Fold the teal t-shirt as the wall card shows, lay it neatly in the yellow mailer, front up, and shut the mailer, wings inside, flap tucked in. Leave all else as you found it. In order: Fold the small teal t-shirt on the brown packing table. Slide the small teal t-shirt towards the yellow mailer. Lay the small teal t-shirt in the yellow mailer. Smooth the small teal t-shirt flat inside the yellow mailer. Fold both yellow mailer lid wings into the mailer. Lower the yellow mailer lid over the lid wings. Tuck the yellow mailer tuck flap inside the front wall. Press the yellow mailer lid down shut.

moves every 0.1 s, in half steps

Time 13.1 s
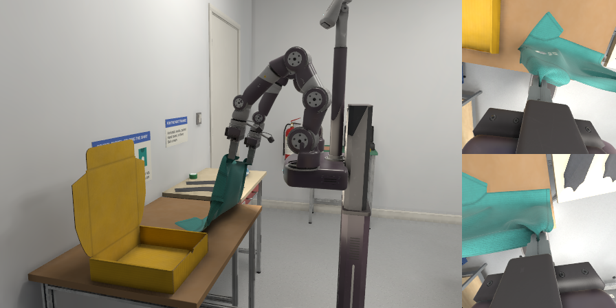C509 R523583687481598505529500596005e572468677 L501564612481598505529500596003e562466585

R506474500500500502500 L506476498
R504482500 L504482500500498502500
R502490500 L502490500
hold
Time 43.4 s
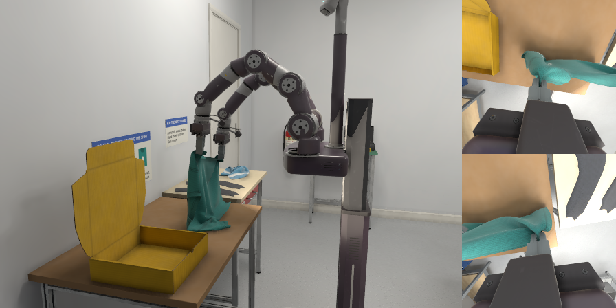C509 R487581698492600502529500596005e542476685 L466562622492600503529500596003e526467599

Re502506498 Le500508498
Re502506498 Le500508498
Re502506498 Le502508498
Re502506498 Le502508498
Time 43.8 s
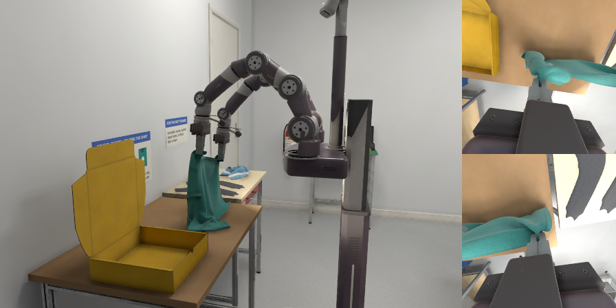C509 R487581698492600502529500596005e543477684 L466562622492600503529500596003e527469599

Re502506498 Le500508498
Re502506498 Le500506498
Re502506498 Le500506500
Re502506498 Le500506498
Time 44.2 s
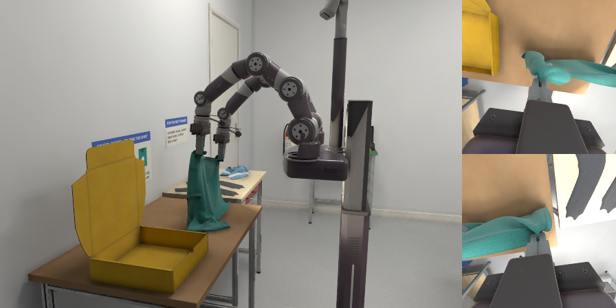C509 R487581698492600502529500596005e544478684 L466562622492600503529500596003e528470598

Re502506498 Le502508498
R504500498e502506498 Le502508498
Re502506498 L502500500e502508498
Re502506498 Le500508498
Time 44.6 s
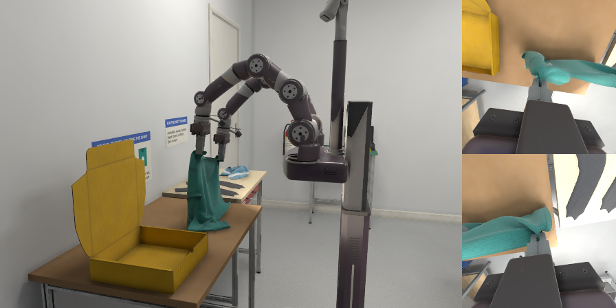C509 R487581698492600502529500596005e545479684 L466562622492600503529500596003e528471598

Re502506498 Le500506498
Re502506500 Le500506498
Re502506500 Le502506498
Re502506498 Le502506498
